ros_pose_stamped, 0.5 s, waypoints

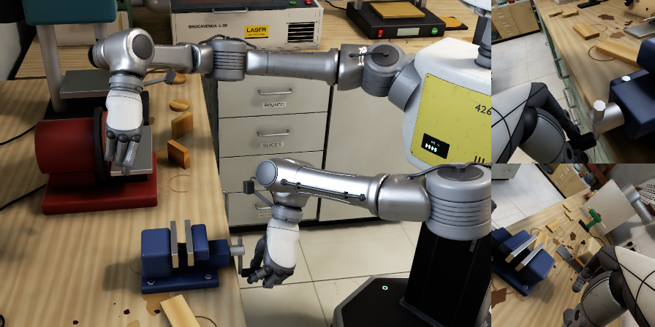R 737 -400 1036, 19 -9 -98, 59 81 4, 15, tips 16 29 122, 18 73 124, 7 46 80, -11 43 71. L 618 -151 817, 21 -34 -92, -58 -80 16, 6, tips 14 -25 136, 22 -45 132, 7 -49 68, -11 -46 60. Camera 1200 404 1645, -59 -59 -55, -71 70 1
right_pose: {position: {x: 0.7370, y: -0.3996, z: 1.0364}, orientation: {x: 0.311, y: 0.945, z: -0.013, w: 0.105}}
right_gripper: {position: 0.0148}
right_thumb: {thumb_x: 0.0161, thumb_y: 0.0288, thumb_z: 0.1222}
right_index: {index_x: 0.0177, index_y: 0.0731, index_z: 0.1239}
right_middle: {middle_x: 0.0065, middle_y: 0.0464, middle_z: 0.0803}
right_ring: {ring_x: -0.0109, ring_y: 0.0433, ring_z: 0.0713}
left_pose: {position: {x: 0.6177, y: -0.1506, z: 0.8175}, orientation: {x: 0.936, y: -0.288, z: 0.154, w: 0.134}}
left_gripper: {position: 0.0059}
left_thumb: {thumb_x: 0.0142, thumb_y: -0.0248, thumb_z: 0.1356}
left_index: {index_x: 0.0219, index_y: -0.0453, index_z: 0.1324}
left_middle: {middle_x: 0.0068, middle_y: -0.0485, middle_z: 0.0675}
left_ring: {ring_x: -0.0108, ring_y: -0.0465, ring_z: 0.0600}

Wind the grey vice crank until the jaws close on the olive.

right_pose: {position: {x: 0.7365, y: -0.3986, z: 1.0371}, orientation: {x: 0.310, y: 0.945, z: -0.014, w: 0.105}}
right_gripper: {position: 0.0147}
right_thumb: {thumb_x: 0.0163, thumb_y: 0.0289, thumb_z: 0.1222}
right_index: {index_x: 0.0177, index_y: 0.0730, index_z: 0.1239}
right_middle: {middle_x: 0.0065, middle_y: 0.0465, middle_z: 0.0805}
right_ring: {ring_x: -0.0109, ring_y: 0.0433, ring_z: 0.0707}
left_pose: {position: {x: 0.6143, y: -0.1530, z: 0.8222}, orientation: {x: 0.935, y: -0.286, z: 0.153, w: 0.141}}
left_gripper: {position: 0.0088}
left_thumb: {thumb_x: 0.0142, thumb_y: -0.0241, thumb_z: 0.1356}
left_index: {index_x: 0.0225, index_y: -0.0536, index_z: 0.1350}
left_middle: {middle_x: 0.0068, middle_y: -0.0480, middle_z: 0.0710}
left_ring: {ring_x: -0.0108, ring_y: -0.0450, ring_z: 0.0630}
